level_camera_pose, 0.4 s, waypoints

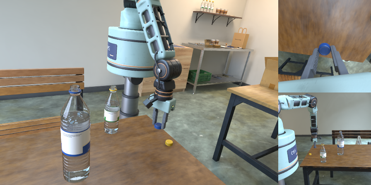R 113 379 647, 0 100 0, -77 0 64, 30. Camera 476, 4 35 94, 100 -10 0
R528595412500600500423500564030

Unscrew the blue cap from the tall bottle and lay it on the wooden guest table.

R529615412500600500425500566021
